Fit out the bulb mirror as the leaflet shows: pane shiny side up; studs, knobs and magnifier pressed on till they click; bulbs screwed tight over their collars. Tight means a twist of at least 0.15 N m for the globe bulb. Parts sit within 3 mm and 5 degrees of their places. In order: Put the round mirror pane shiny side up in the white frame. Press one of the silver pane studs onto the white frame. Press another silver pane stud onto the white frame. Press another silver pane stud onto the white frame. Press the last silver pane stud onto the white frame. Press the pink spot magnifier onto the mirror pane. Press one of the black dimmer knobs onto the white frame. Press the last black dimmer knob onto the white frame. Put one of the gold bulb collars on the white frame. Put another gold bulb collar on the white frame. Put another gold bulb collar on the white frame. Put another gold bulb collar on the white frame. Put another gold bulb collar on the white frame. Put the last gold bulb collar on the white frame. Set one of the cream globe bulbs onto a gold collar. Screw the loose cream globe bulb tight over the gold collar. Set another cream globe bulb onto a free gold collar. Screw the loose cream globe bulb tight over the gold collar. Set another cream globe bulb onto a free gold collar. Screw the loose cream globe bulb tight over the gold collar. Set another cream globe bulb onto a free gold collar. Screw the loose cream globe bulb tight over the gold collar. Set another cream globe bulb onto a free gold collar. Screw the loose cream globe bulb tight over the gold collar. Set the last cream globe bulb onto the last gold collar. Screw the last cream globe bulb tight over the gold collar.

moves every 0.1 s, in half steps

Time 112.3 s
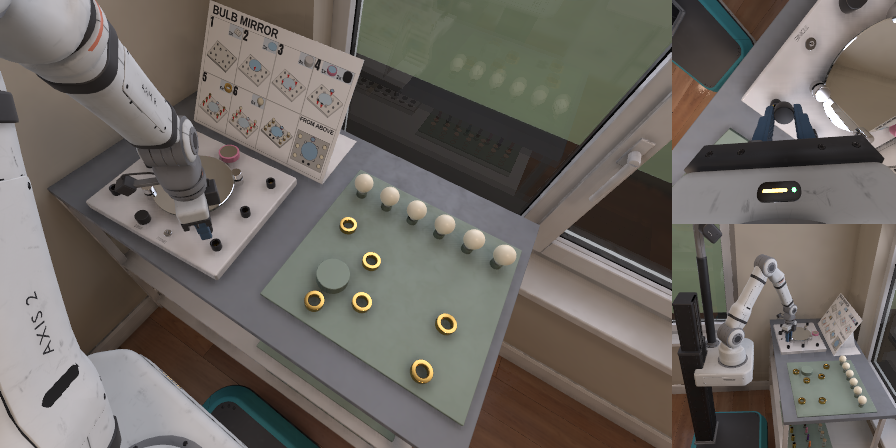C556 R442650344500600500467500594027e450511294

R397502518
R404506518
R424514514
R451524509
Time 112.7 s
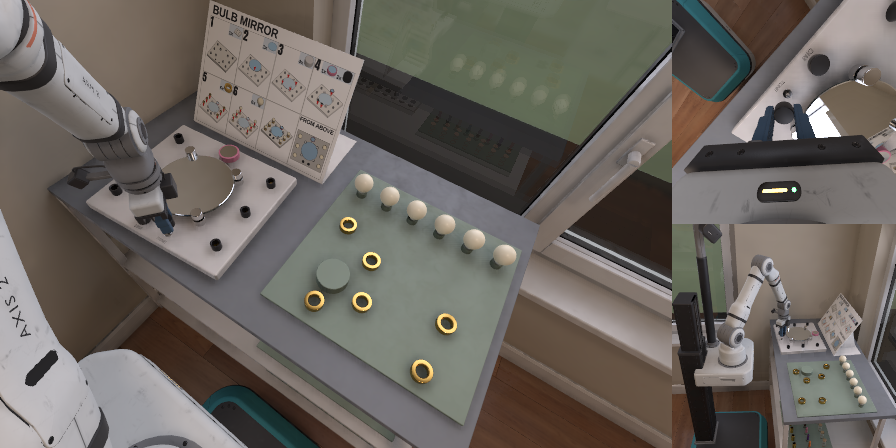C556 R425651347500600500467500594027e439515296

R475524504
R491516502500498500500
hold
R501502502
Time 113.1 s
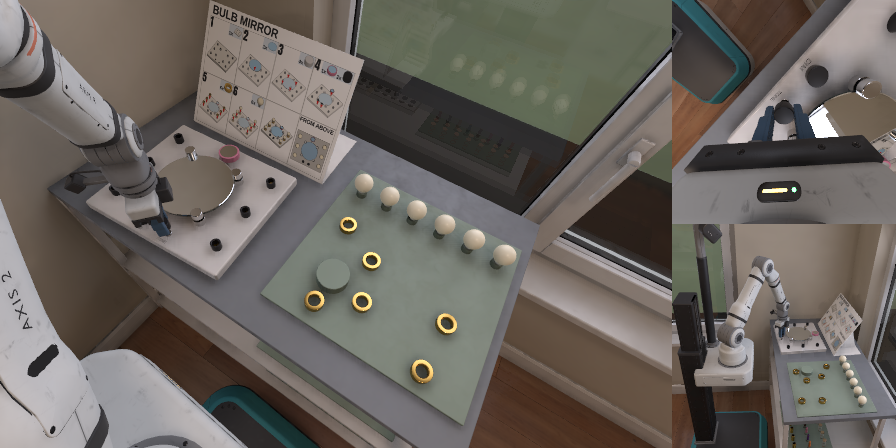C556 R422655347500600500466500594027e437517298

hold
hold
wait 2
R500508500
R500518500
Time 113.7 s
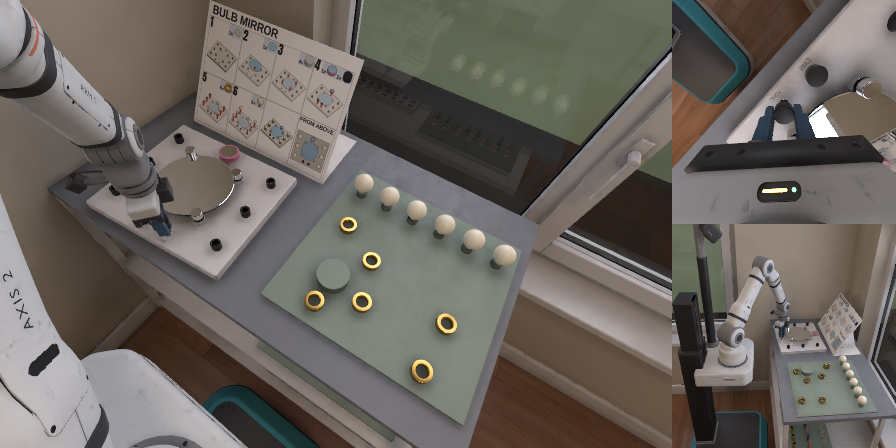C556 R422656347500600500466500594027e437518299

R498522501
R498520501
R500518500
R500518500
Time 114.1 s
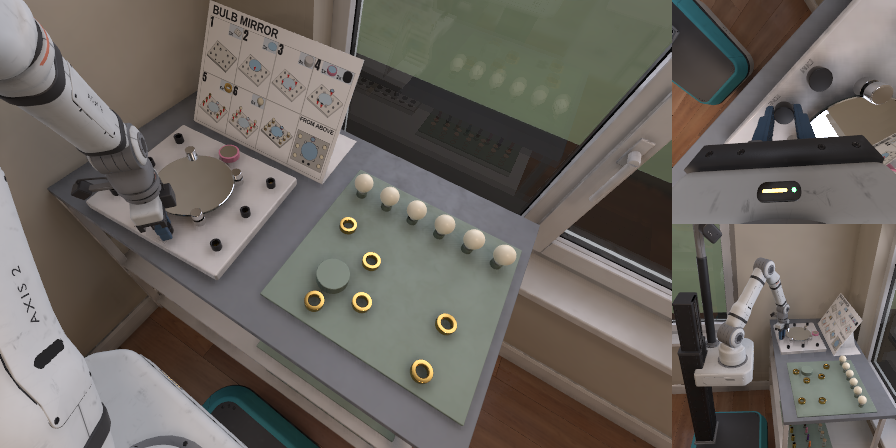C556 R422660347500600500466500594027e436520302

R500512500
hold
hold
R500504500
R500498500
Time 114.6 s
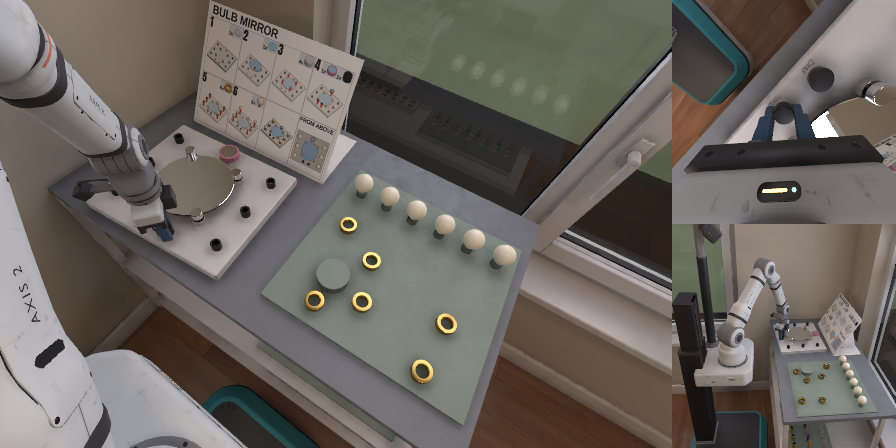C556 R422660347500600500466500594027e436521302

R500496500
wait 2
R500496500500500500514
R500496500500500500511
hold
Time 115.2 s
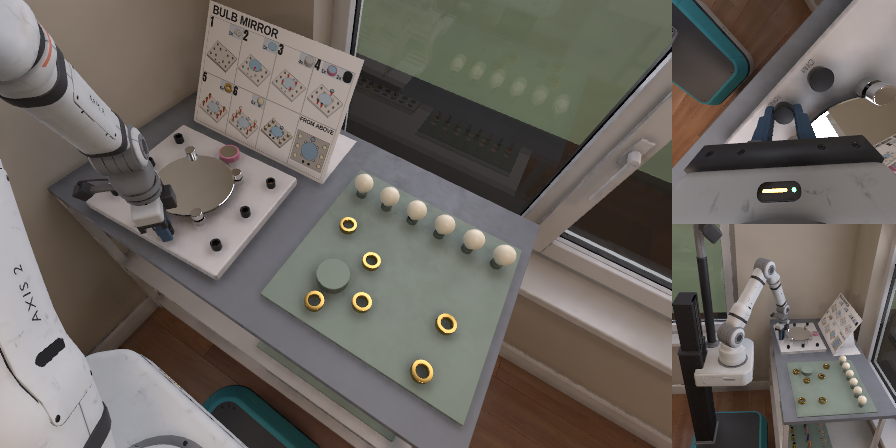C556 R422660347500600500466500594032e436520302

hold
R500500500
hold
R502484499
R504458499
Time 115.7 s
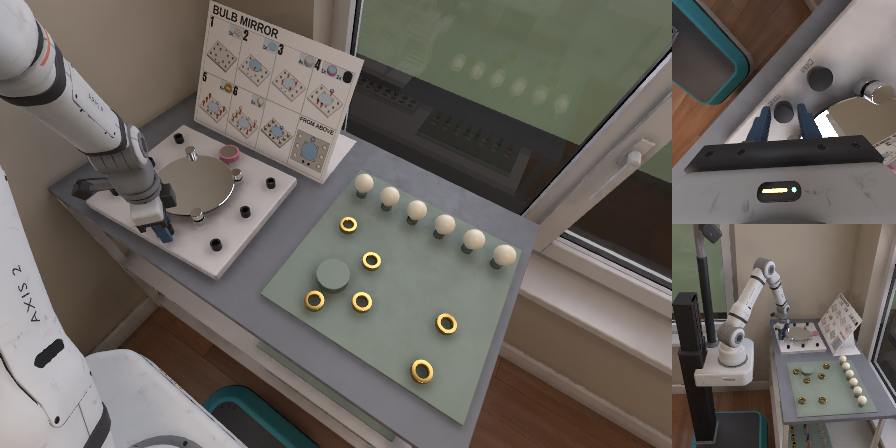C556 R422659347500600500466501594038e436520301

R528448503
R566460509
R594480515500502500518
R604492515
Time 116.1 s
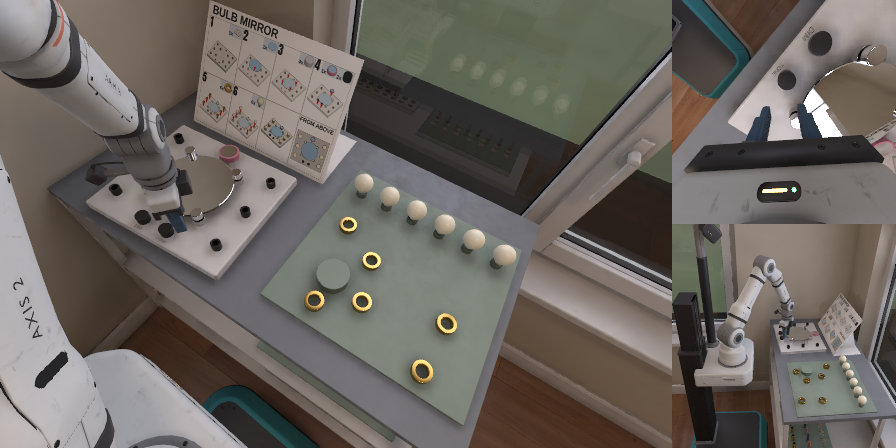C556 R434651349500600500467500594038e444514297

R605498513
R605500513
R605500513
R604500515
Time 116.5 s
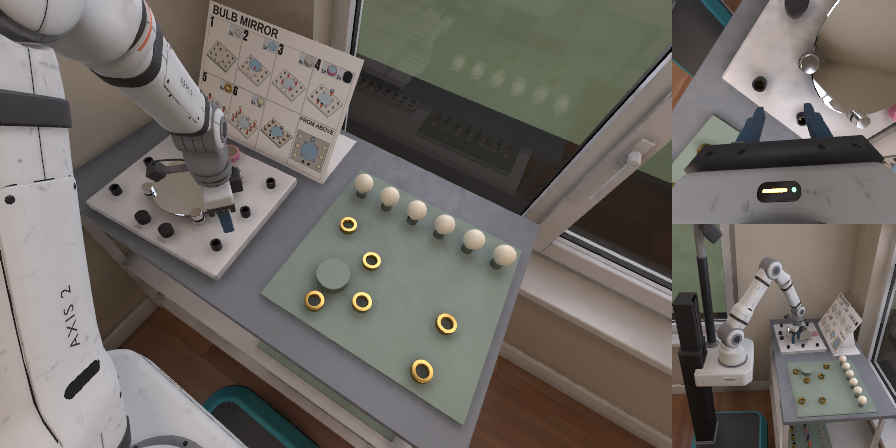C556 R457650352500600500467500594056e456515298

R604500515502502499500
R605500513
R605500513
R604500515
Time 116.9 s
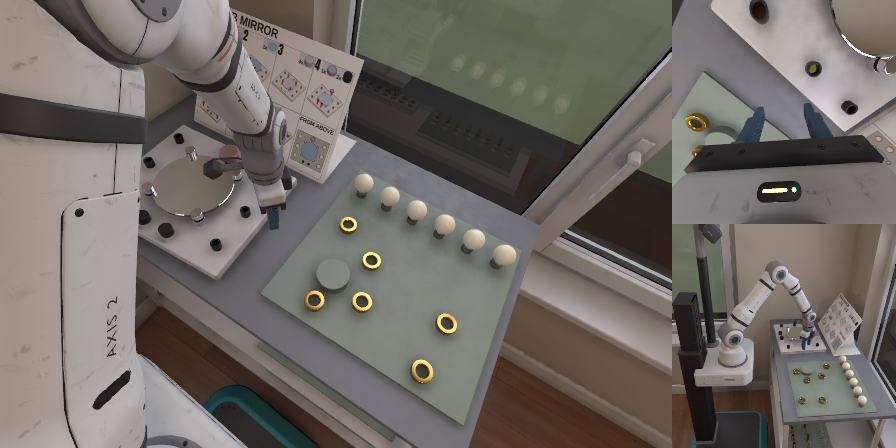C556 R479650355500600500468500595056e468517299

R605498516
R605498513499502498500
R605502513
R604506515
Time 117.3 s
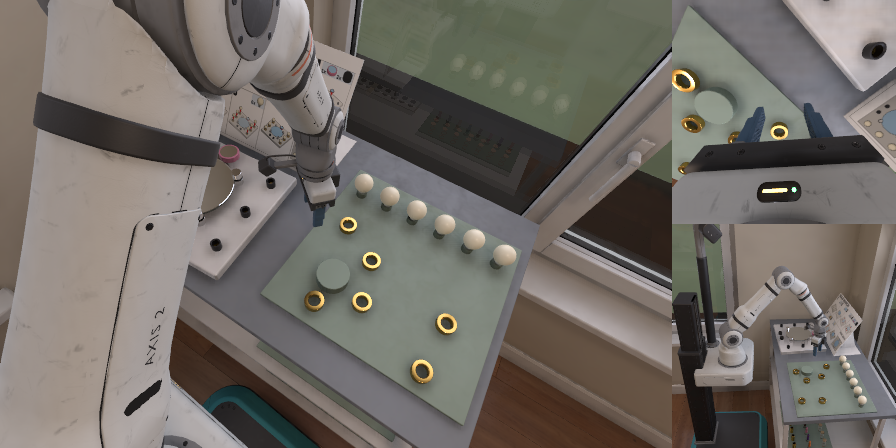C556 R501650358500600500469500595056e480521301

R594518512
R577536510
R552548507
R524548504
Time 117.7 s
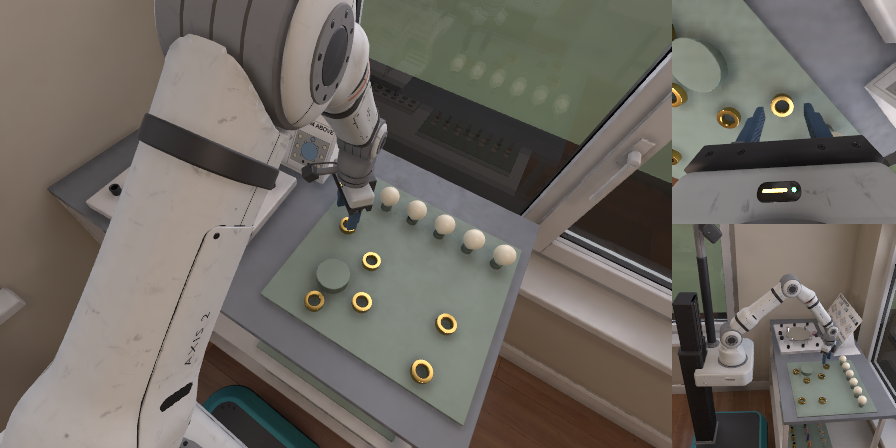C556 R518657360500600499469500595056e490529304

R506536501
R500518500
R500506500
hold
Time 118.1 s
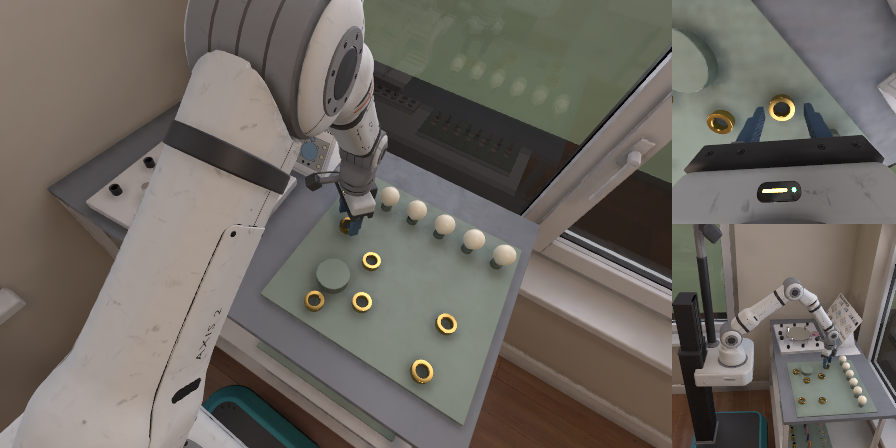C556 R519662360500600500469500595056e492532306

hold
hold
R500500500
R500500500500502500500
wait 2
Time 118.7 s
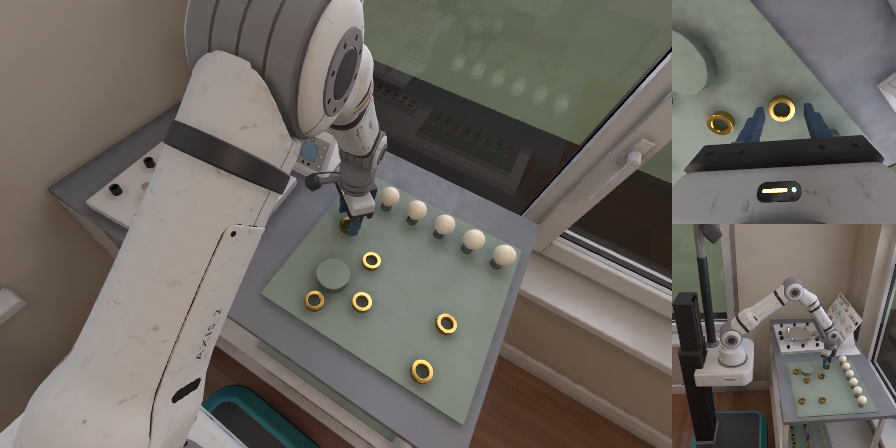C556 R518663360500600500470500595056e491532306

R500508497
R502516493
R503520495
R502514499
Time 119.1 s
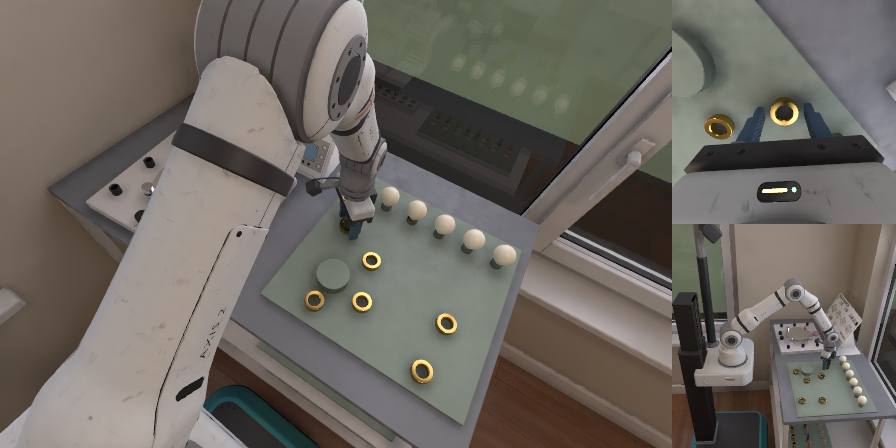C556 R519666360500600500470500595056e492533307

R500508500
hold
hold
R500498500500500500460
R500498500500500500460
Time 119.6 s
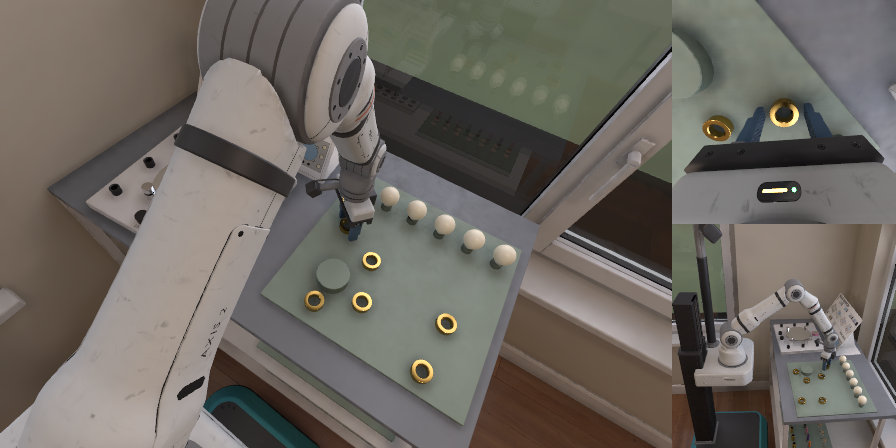C556 R519666360500600500470500595055e493534308

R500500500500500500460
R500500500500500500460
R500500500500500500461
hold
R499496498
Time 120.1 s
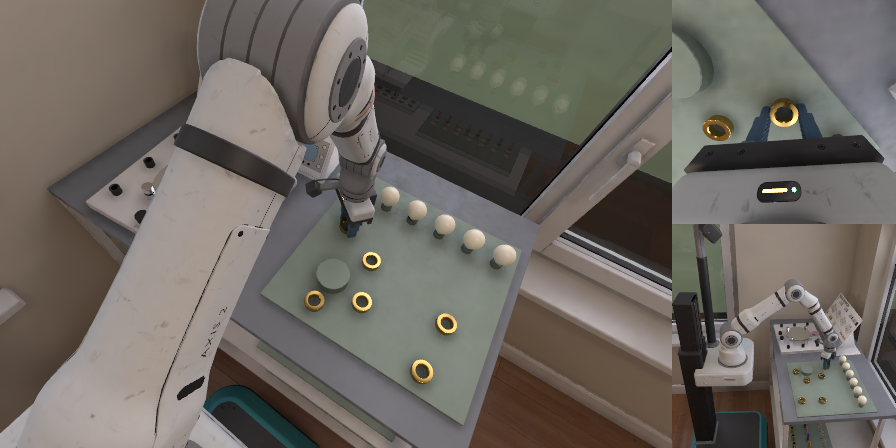C556 R519666360500600500470500595038e493534308

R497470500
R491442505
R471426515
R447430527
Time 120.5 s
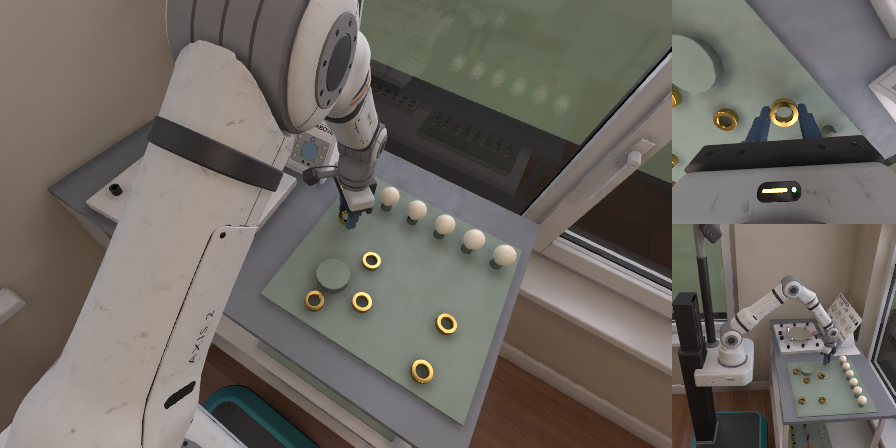C556 R516656361500600500470500595039e489528304

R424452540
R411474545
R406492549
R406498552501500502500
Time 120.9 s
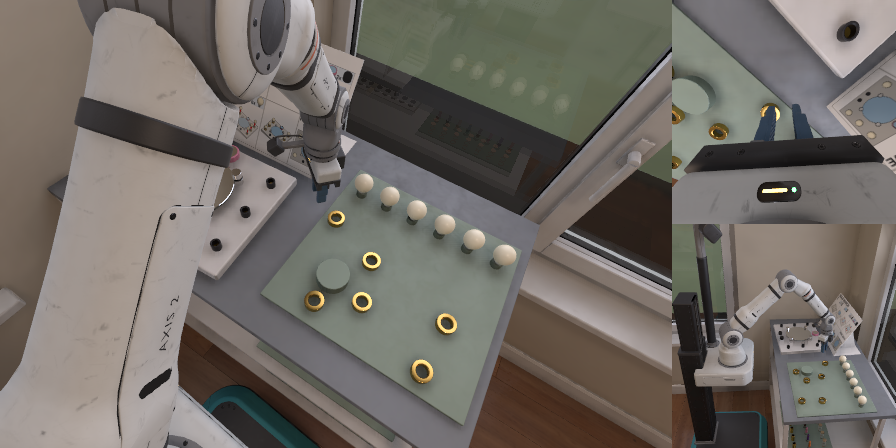C556 R499650370500600500470501595019e478525306

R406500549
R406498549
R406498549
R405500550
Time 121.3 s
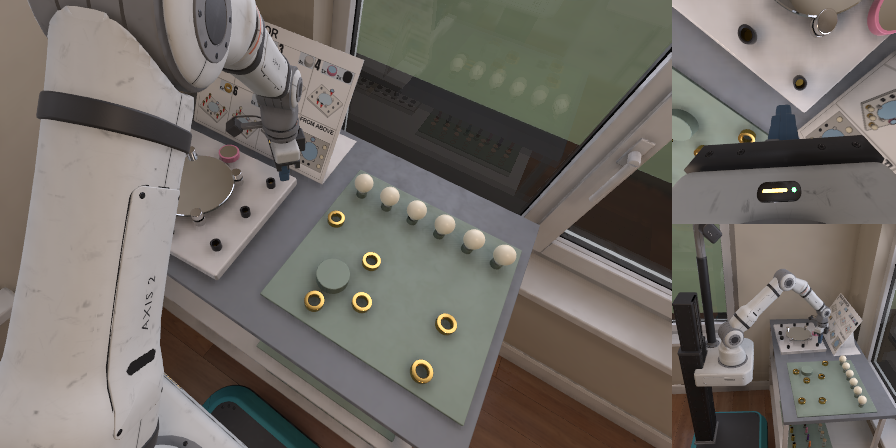C556 R479649381500600500470500595000e468529311

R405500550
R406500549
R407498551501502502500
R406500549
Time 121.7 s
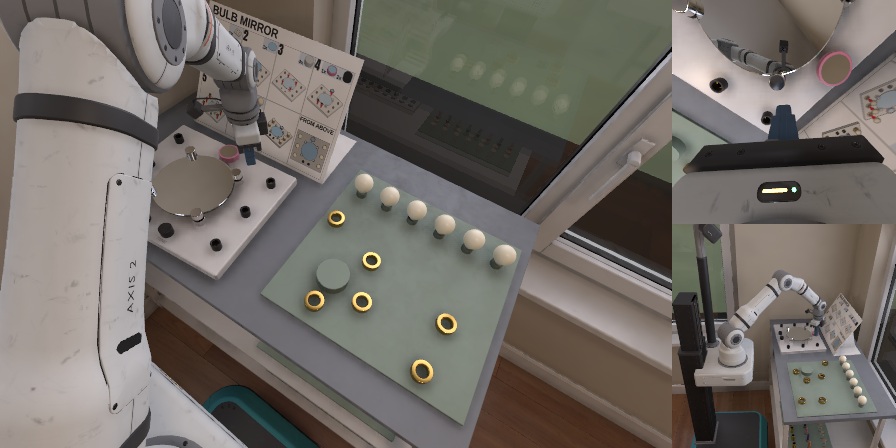C556 R459649392500600500470500595000e457534317

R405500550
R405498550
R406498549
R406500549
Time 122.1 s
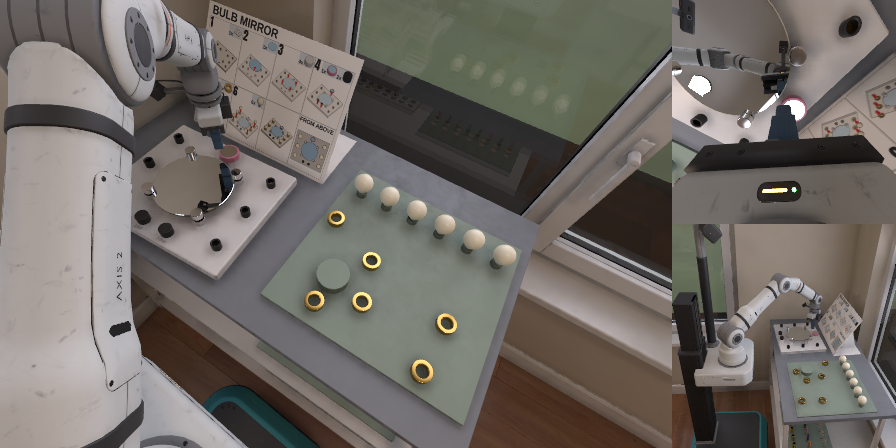C556 R439649403500600500471500596000e447544322

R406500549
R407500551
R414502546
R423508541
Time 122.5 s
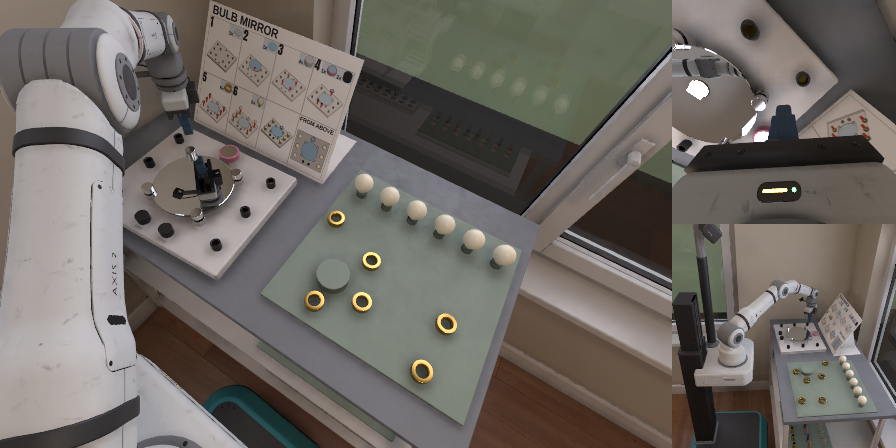C556 R419650413500600500471500596000e437558327

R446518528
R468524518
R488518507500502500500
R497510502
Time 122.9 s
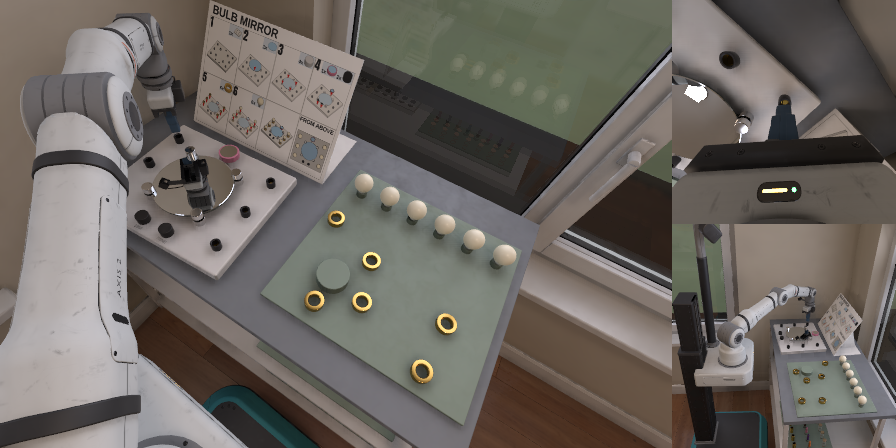C556 R411654417500600500471500596000e432571330

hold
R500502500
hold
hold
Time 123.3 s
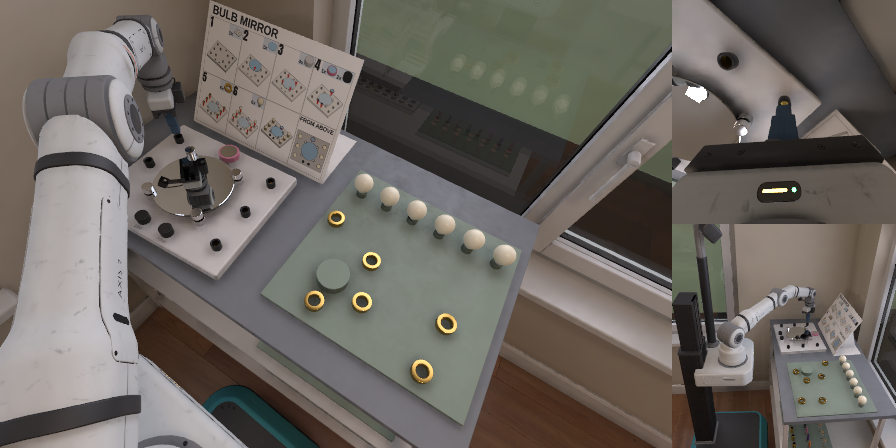C556 R411654417500600500471500596000e432571330

hold
R520484489500500500540
R543472476500500500540
R570474462501500502540
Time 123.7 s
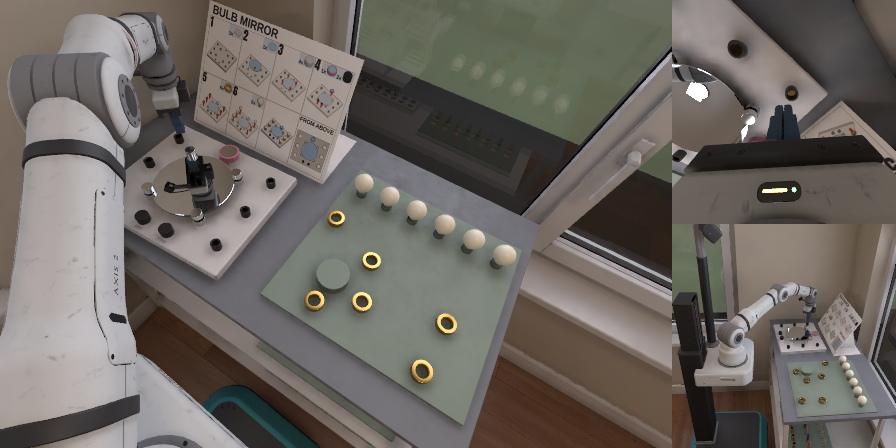C556 R417651414500600500471500596006e435564328

R588490453500500500540
R595498450500500500540
R595498450500500500537
R594498448
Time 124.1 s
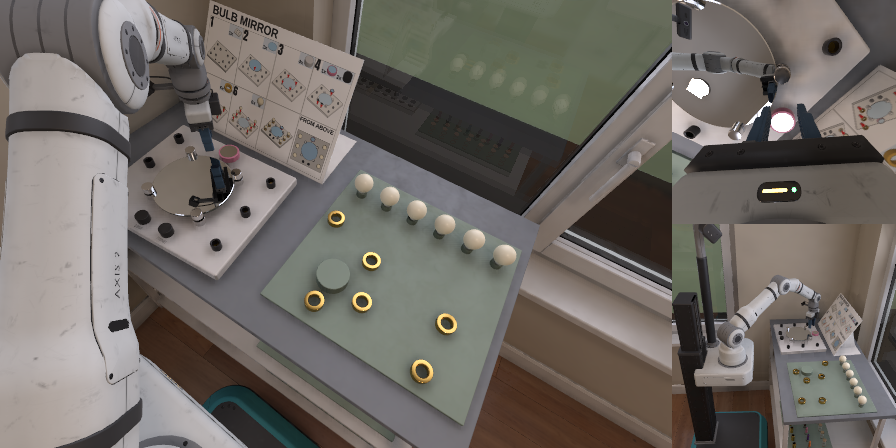C556 R437650403499600501471499596042e445546323

R594500448499502498500
R594500448
R594500448
R594500448
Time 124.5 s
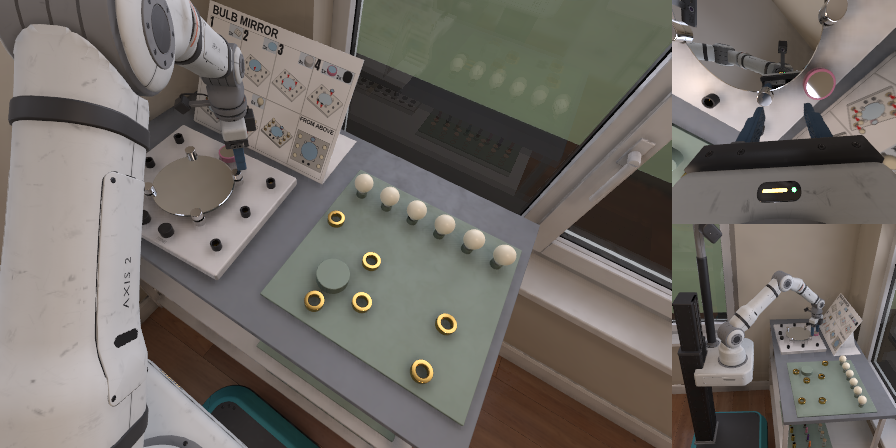C556 R457650392500600500472500596056e455536318

R595500450
R595500450
R594500448
R594500448
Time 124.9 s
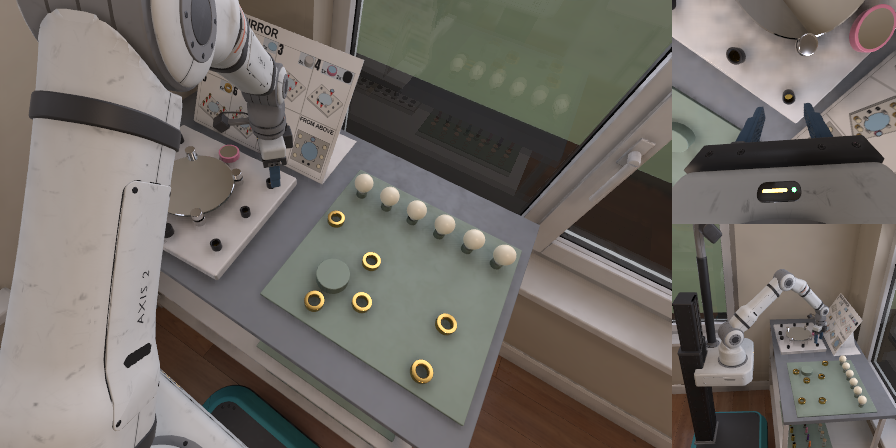C556 R477650381500600500472500596056e466530312

R594500451
R595500450500502500500
R594500448
R594502448
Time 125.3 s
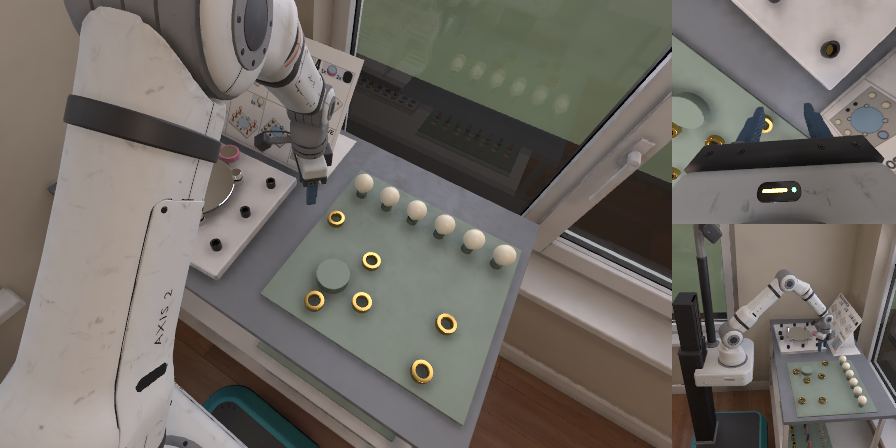C556 R497651370499600501473499596056e477526307

R591508450499500498500
R579526458
R562544466
R536550481
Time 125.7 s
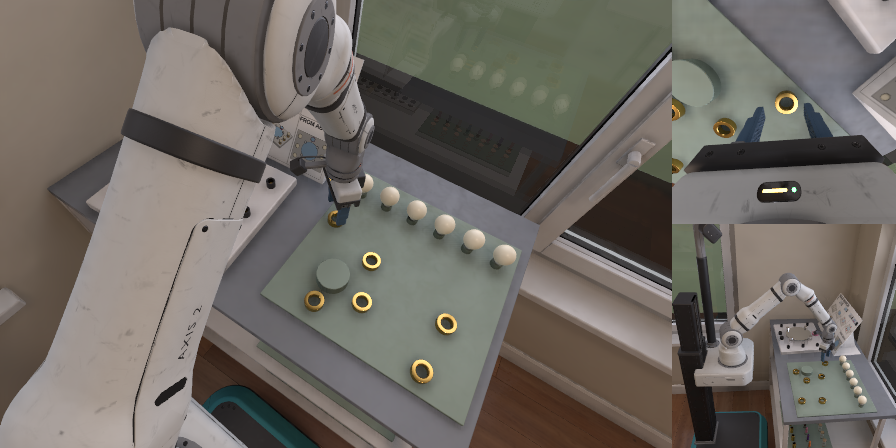C556 R513657362499600500473500596056e486527305

R515544493
R502526499
R500512500
hold
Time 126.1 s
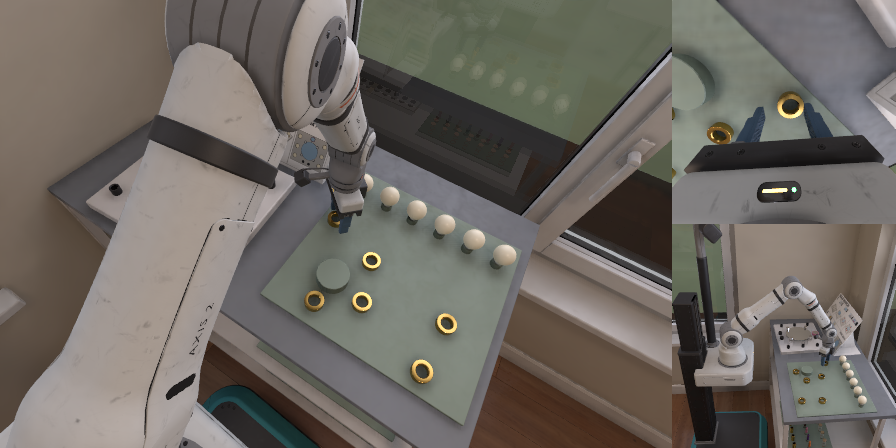C556 R513662362500600500473500596056e489531307

hold
hold
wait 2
R493502508
R490504516
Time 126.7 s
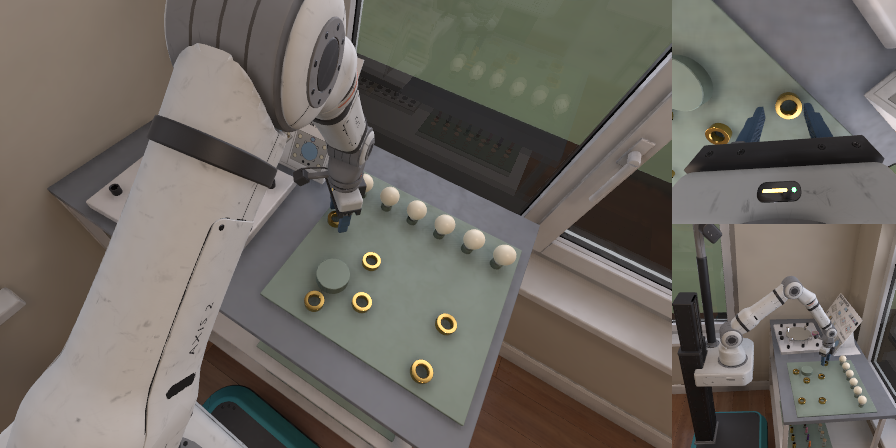C556 R513662362500600500473500596056e488531307

R492510512
R497516505
R500516500
R500514500
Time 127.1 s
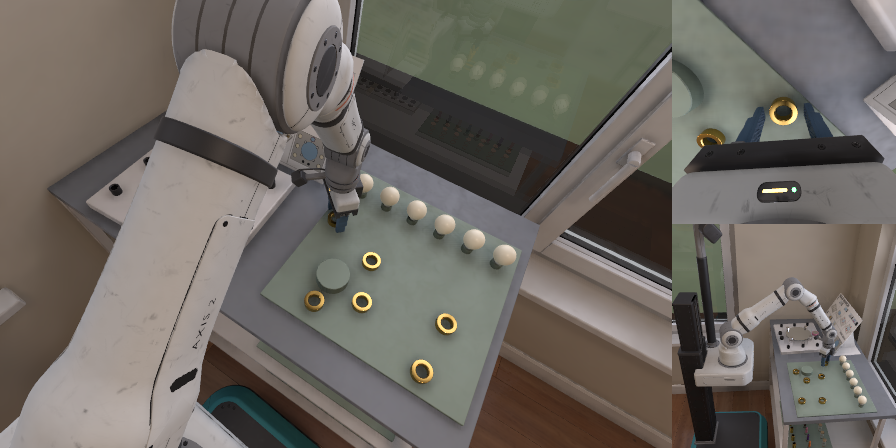C556 R512665364500600500473500596056e488534309

R500508500
hold
R500500500
R499500498500500500460
